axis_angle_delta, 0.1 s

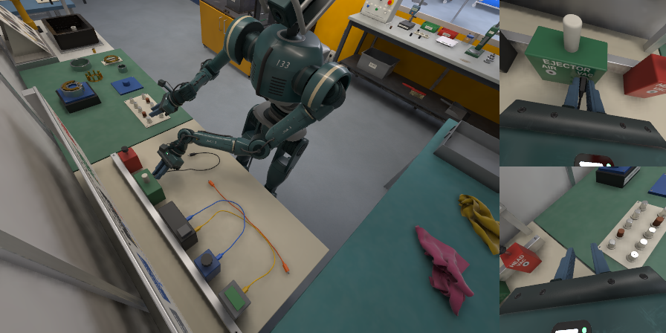R 447 -374 142, 63 -53 -57, -65 -76 -1, 30. L 592 -105 58, 78 0 -62, -1 -100 -1, 15. Base. Camera 727 505 855, -47 -40 -79, -74 67 10

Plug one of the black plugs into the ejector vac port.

right position: 0.0 0.0 0.0
left position: -0.1 0.1 0.1; rotation: -0.69 -0.72 0.00 0.5; gripper: 3.1
base: 0.0 0.0 0.0
